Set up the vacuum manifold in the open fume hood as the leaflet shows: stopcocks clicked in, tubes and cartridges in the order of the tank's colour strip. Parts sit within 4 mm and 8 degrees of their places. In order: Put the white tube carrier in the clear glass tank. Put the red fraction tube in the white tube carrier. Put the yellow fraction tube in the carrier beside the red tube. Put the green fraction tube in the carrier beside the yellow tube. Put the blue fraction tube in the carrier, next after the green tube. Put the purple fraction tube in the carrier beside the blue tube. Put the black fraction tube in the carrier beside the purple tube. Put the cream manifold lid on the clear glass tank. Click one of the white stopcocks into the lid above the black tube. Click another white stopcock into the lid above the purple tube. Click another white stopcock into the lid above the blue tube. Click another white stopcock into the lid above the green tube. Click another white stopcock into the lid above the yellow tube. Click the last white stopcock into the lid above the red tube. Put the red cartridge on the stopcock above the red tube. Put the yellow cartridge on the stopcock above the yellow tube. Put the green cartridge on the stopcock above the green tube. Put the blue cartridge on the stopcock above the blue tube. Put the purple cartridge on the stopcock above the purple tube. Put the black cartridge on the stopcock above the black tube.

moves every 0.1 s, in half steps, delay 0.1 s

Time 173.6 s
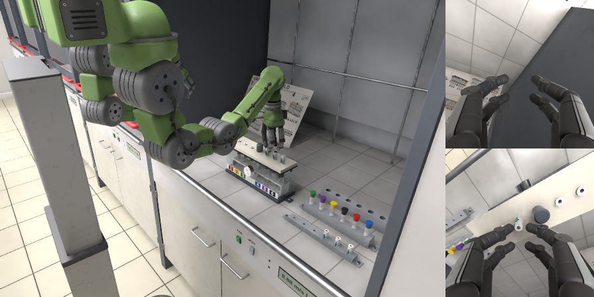C527 R544629509507600500478501598019t518483646i518518646m482517646r482483646e493594453 L451608606517591538409500541037t519526647i518474647m482474647r482526647e416600527

R514460451502500498500
R521476426502500496500
R528494409501500494500
R529502403
R530506405500500496500
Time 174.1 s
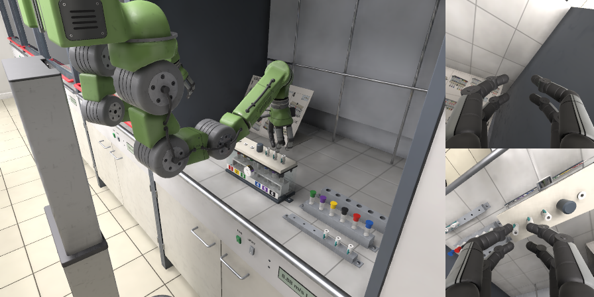C527 R549623492510599502478500598021t518482646i518519646m482519646r482482646e492592444 L451608605517591538409500541037t519526647i518474647m482474647r482526647e416600527

R532512407499500494500
R534518409499500494500
R536526412501500494500
R536534414501500494500
R539540418499500494500
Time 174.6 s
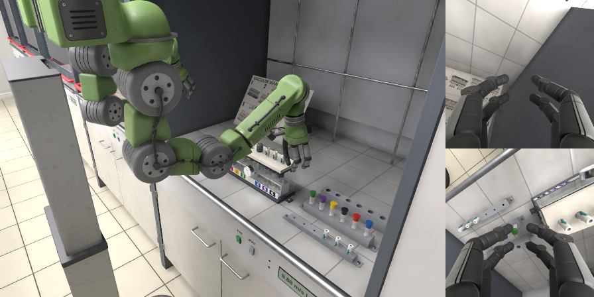C527 R559628467515599504478500598021t518482646i518519646m482519646r482481646e489599431 L451608605517591538409500541037t519526647i518474647m482474647r482526647e416600527

R539546424499500494500
R540554430501500494500
R542556434501500494500
R542558436501500494500
R540558436501500492500
